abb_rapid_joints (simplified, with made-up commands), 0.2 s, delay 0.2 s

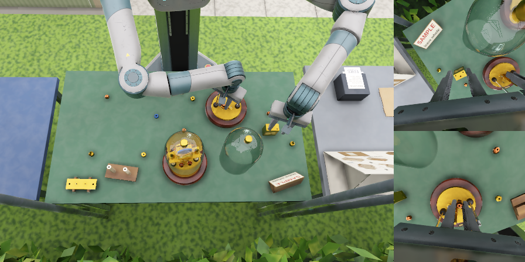R joints 76 -1 -90 93 -105 91 -45, 495 137 81, 0 -1 -100, -65 -76 1, 18. L joints 102 42 -110 89 99 -78 18, 669 301 191, 0 0 -100, -44 -90 0, 40. Torso joints 738. Base. Camera 987 -85 1189, -33 8 -94, 14 99 3
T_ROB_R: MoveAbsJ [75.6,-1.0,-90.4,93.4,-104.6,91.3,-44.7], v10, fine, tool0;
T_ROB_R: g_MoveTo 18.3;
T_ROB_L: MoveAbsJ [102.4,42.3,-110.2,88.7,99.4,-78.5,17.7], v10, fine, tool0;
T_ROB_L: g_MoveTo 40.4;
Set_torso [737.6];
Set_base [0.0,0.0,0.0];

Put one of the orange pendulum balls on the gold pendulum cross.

T_ROB_R: MoveAbsJ [74.6,-0.9,-91.3,92.8,-105.7,90.3,-45.1], v30, fine, tool0;
T_ROB_R: g_MoveTo 0.2;
Set_base [-0.1,0.1,0.0];
